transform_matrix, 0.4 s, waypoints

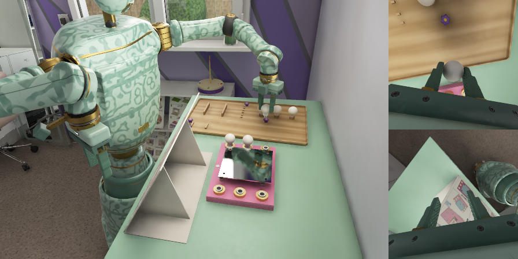R 395 -373 281, 0 0 -100, -99 17 0, 53. L 527 335 125, 1 -2 -100, 99 -14 1, 38. Base. Camera 891 -660 700, -50 68 -54, 83 56 -7
right matrix: -0.172 -0.985 0.000 0.395 -0.985 0.172 0.001 -0.373 -0.001 0.000 -1.000 0.281; gripper: 0.053
left matrix: 0.142 0.990 0.010 0.527 0.990 -0.142 -0.016 0.335 -0.015 0.013 -1.000 0.125; gripper: 0.038
base: 0.000 0.000 0.000

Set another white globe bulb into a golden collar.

right matrix: -0.173 -0.985 0.000 0.395 -0.985 0.173 0.002 -0.373 -0.002 0.001 -1.000 0.281
left matrix: -0.616 0.788 0.008 0.570 0.787 0.616 -0.017 0.238 -0.018 -0.004 -1.000 0.123; gripper: 0.028
